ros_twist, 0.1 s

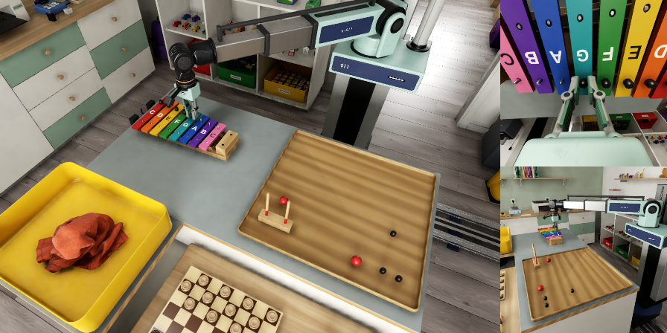R 626 -500 67, 0 0 -100, -4 -100 0, 14. Camera 1326 92 812, -58 -29 -76, -45 89 0

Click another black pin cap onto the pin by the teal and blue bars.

twist: {linear: {x: 0.000, y: 0.000, z: 0.000}, angular: {x: 0.00, y: 0.00, z: 0.00}}
gripper: {position: 0.024}
